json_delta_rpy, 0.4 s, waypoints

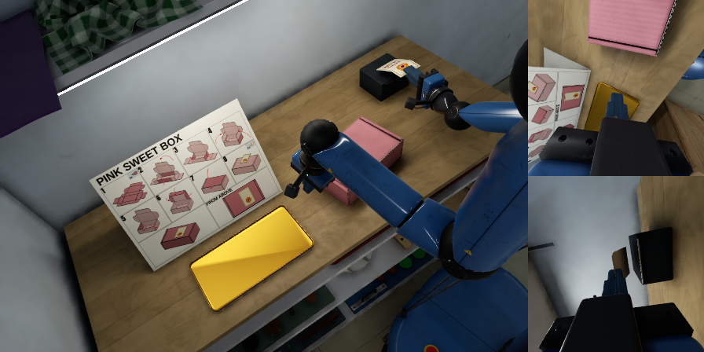R 553 -268 127, 94 -35 -2, -2 1 -100, 0. L 473 230 147, 26 0 -97, -97 -1 -26, 0. Base. Camera 29 567 927, 56 -28 -78, -65 -74 -19

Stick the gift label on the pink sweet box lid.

{"right": {"position": {"x": -8.5, "y": 3.2, "z": 28.5}, "rotation": {"roll": -0.1, "pitch": -0.2, "yaw": 0.1}}, "left": {"position": {"x": 0.3, "y": -0.1, "z": -0.1}}, "base": {"forward": -0.1, "left": -0.1, "turn_left": 0.0}}
